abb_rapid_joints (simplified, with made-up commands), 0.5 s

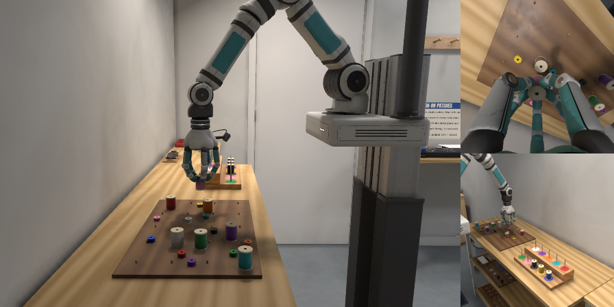R joints -14 34 112 1 34 -58, 537 123 130, 0 1 -100, 32 95 1, 26, tips 0 -20 146, 19 -6 146, 12 17 146, -13 18 147, -20 -6 146. Torso joints 808. Base. Camera 455 1190 396, -1 -98 -18, -100 1 1
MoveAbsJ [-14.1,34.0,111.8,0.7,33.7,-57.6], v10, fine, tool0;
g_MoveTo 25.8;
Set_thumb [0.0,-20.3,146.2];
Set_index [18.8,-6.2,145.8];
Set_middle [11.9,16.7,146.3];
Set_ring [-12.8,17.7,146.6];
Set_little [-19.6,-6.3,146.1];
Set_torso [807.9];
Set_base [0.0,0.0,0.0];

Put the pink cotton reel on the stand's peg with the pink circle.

MoveAbsJ [0.0,28.9,120.4,0.2,30.5,-71.4], v300, fine, tool0;
g_MoveTo 11.0;
Set_thumb [0.0,-9.5,140.6];
Set_index [6.8,-1.3,138.9];
Set_middle [2.6,3.6,137.9];
Set_ring [-3.6,2.9,137.6];
Set_little [-5.6,-2.1,138.9];
Set_base [0.0,0.2,0.0];
